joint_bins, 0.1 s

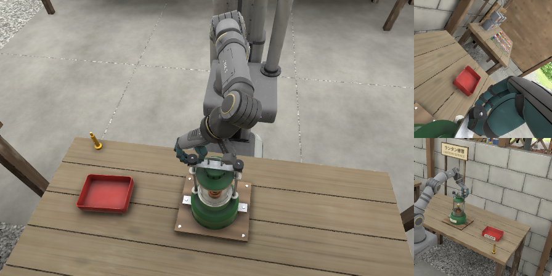R joints 8 35 23 59 -49 97 102, 551 -60 289, 0 0 -100, -3 -100 0, 19, tips 12 23 104, 19 54 105, 3 55 105. Torso joints 475. Base. Camera 908 44 868, -59 -11 -80, -15 99 -2

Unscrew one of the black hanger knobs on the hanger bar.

145 113 139 151 132 96 97 15 128 128 128 128 127 128 128 128 128 128 128 128 128
